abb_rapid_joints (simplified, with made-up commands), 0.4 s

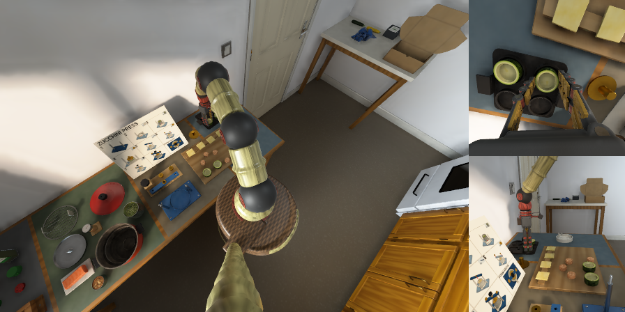R joints 26 49 26 65 0 40 -36, 662 -303 38, 0 0 -100, -18 98 0, 52. Torso joints 375. Base. Camera 22 140 986, 28 -33 -90, -75 -66 0
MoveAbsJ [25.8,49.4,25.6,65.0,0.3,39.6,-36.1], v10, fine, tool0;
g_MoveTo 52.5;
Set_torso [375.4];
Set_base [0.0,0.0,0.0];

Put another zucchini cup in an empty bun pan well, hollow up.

MoveAbsJ [25.8,49.4,25.7,65.0,0.3,39.5,-36.2], v10, fine, tool0;
g_MoveTo 66.6;
Set_base [-0.1,0.0,0.0];
